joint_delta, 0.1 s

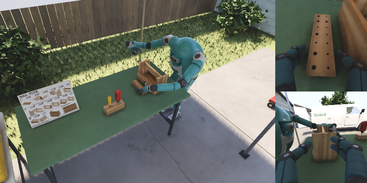R joints 28 55 19 85 141 -96 18, 432 -327 224, 4 100 -1, 100 -4 0, 50, tips 0 -34 145, 12 33 146, -12 33 146. L joints 75 29 -28 52 91 -77 17, 625 37 31, -2 -75 -66, -100 2 1, 80, tips 0 49 146, 12 -48 147, -12 -48 147. Torso joints 422. Base. Camera 1552 1174 1359, -44 -58 -68, -82 57 5

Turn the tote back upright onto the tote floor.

R500500500500500500500501t500500500i500500500m500500500 L498499500499498503498501t500500500i500499500m500499500 B500500500
